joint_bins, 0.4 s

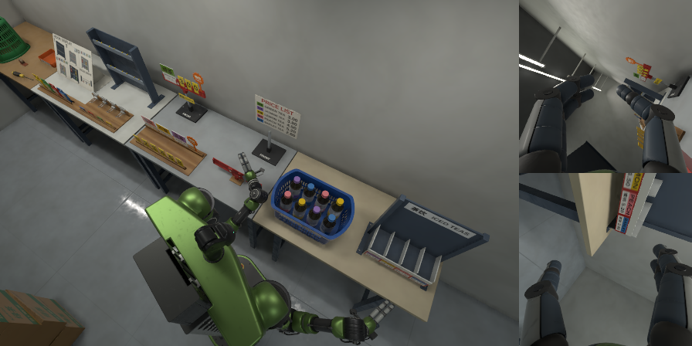R joints 50 7 134 6 -109 -48, 465 -537 108, 90 -20 -39, 43 29 85, 126, tips 0 -75 146, 12 74 147, -12 74 147. L joints 1 -5 128 -75 -77 64, 447 446 221, 16 82 56, 29 50 -82, 31, tips 0 25 145, 12 -24 147, -12 -24 147. Torso joints 366. Base. Camera 4 -285 1442, 32 41 -86, 78 -62 -1

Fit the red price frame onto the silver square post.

128 128 128 128 128 128 255 128 128 128 128 128 128 128 128 128 130 142 131 154 108 197 64 128 128 128 128 128 128 128 128 128 128 128 128 128
